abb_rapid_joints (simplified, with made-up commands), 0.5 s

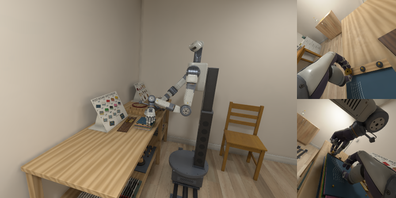R joints 40 -9 -89 50 1 16 40, 432 312 49, 13 66 -74, 14 73 67, 9, tips 15 38 121, 24 61 125, 7 61 125, -10 40 66, -21 39 59. L joints 0 10 10 104 -28 -108 88, 389 434 58, 1 0 -100, 29 -96 0, 18, tips 15 -27 124, 24 -60 126, 6 -61 127, -10 -41 66, -22 -39 60. Torso joints 799. Base. Camera 41 1583 590, 29 -93 -25, -95 -31 5
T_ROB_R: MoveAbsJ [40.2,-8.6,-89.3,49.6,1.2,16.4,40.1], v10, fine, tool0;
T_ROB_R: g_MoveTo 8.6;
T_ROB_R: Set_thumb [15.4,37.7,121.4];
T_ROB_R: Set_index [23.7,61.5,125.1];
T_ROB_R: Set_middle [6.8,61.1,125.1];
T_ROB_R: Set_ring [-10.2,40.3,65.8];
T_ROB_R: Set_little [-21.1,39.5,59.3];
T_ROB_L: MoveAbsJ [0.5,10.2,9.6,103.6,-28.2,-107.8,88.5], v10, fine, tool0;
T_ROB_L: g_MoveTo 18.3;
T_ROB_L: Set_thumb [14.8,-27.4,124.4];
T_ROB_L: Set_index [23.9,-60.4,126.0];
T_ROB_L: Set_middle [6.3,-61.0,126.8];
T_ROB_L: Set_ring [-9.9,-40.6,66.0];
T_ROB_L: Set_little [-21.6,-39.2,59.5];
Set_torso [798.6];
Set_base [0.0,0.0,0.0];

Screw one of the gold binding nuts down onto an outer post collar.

T_ROB_R: MoveAbsJ [39.5,-9.6,-89.4,46.2,0.9,17.6,39.7], v30, fine, tool0;
T_ROB_R: g_MoveTo 43.9;
T_ROB_R: Set_thumb [14.5,2.6,125.0];
T_ROB_R: Set_index [23.7,61.5,125.0];
T_ROB_R: Set_middle [6.8,61.0,125.1];
T_ROB_R: Set_ring [-10.3,40.2,65.8];
T_ROB_R: Set_little [-21.0,39.6,58.9];
T_ROB_L: MoveAbsJ [-21.0,31.8,7.2,115.2,3.3,-70.5,53.5], v200, fine, tool0;
T_ROB_L: g_MoveTo 0.6;
T_ROB_L: Set_thumb [17.0,-51.0,117.1];
T_ROB_L: Set_index [21.6,-48.6,121.4];
T_ROB_L: Set_middle [6.1,-49.6,121.0];
T_ROB_L: Set_ring [-9.9,-40.6,60.7];
T_ROB_L: Set_little [-20.1,-39.3,55.3];
Set_base [0.2,-0.1,0.0];
